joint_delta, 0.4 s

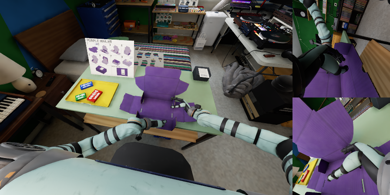R joints 39 53 -75 94 66 15 84, 455 -90 99, 3 99 -11, 95 -6 -31, 81, tips 13 -8 104, 17 86 105, 4 88 105. L joints 8 24 -51 114 31 -44 -24, 326 -26 46, 53 -19 -83, -7 96 -27, 18, tips 13 -25 103, 18 -53 104, 3 -57 104. Torso joints 321. Base. Head 10 52. Camera 88 13 641, 57 11 -82, 17 -98 -1

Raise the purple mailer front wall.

R515498473488491513531499t500500500i500501500m487507497 L414461435431312711371504t500503502i500496501m500500501 B500500500
